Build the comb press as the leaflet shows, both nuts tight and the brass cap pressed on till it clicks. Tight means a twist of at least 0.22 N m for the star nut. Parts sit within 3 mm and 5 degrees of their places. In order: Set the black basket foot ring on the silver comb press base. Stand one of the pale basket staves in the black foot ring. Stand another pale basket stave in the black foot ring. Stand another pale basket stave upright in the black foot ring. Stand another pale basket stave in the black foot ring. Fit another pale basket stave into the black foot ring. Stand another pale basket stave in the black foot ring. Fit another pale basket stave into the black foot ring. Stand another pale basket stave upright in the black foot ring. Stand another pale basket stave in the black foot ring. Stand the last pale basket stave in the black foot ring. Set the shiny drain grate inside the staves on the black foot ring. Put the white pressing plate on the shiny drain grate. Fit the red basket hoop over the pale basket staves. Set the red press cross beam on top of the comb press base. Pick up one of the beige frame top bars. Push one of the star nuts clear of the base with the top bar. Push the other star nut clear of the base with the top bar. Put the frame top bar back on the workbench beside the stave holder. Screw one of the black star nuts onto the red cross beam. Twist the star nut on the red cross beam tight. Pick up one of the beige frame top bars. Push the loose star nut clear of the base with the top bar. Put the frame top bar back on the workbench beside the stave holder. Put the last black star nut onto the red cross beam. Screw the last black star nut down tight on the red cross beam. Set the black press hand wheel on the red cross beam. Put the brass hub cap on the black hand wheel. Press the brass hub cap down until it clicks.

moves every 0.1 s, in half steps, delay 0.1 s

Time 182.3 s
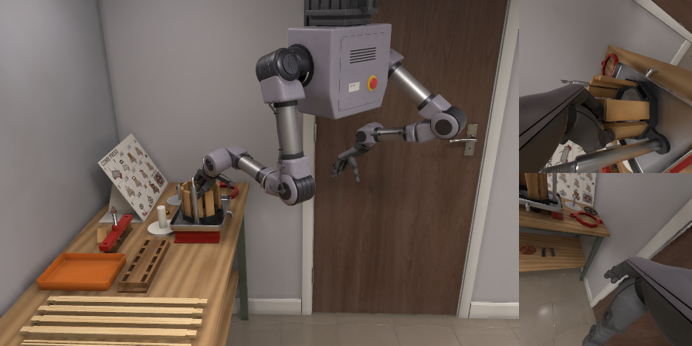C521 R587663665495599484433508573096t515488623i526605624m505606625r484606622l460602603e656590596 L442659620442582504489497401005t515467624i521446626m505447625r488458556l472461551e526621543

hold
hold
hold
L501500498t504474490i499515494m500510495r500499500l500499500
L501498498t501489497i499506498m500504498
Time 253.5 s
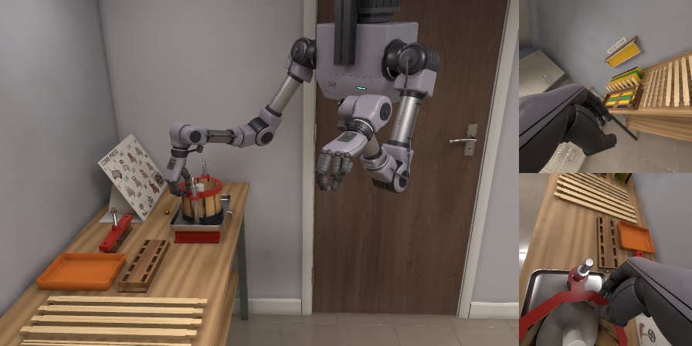C521 R428656621522593530443537427015t515529625i521559626m505559625r488543556l472540551e500611663 L542597488482595476572529563022t515472624i522434626m505435625r489460566l473463560e599619555

Ri500501500m500501500
Rt500497500i500504500m500504500
Rt500494500i501509500m500508500r500498504l500498504
Rt500491500i501511500m500511500r500497506l501497505
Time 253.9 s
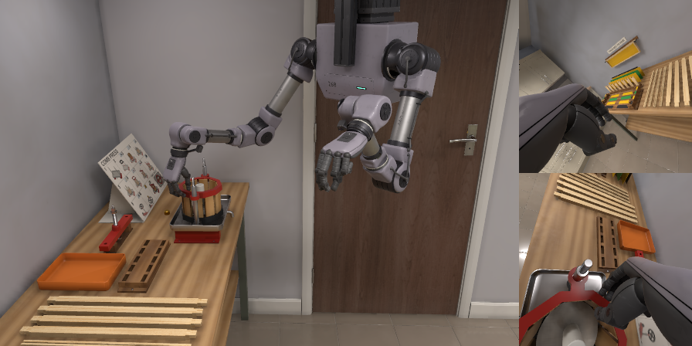C521 R428655621523593530443538427018t515528624i522561626m505561625r488543556l472540551e500611662 L542597488482595476572529563022t515472624i522434626m505435625r489460566l473463560e599619555

Rt500491500i501512500m500512500r500498507l501498506
R500492500t500491500i501511500m500511500r500500506l500499505
R500484500t500495500i501507500
R493474500500506500500l500500502
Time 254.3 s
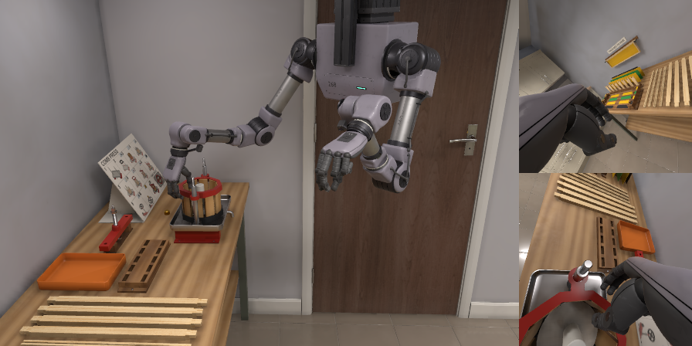C521 R428654621523593530443538427045t515516624i523577626m505576625r489540564l473537558e500611662 L542597488482596476572529563022t515472624i522434626m505435625r489460566l473463560e599619555

R486470499500514503500r500500501
R477468498500526507500
R471474498500534510500
R466478499499540512500
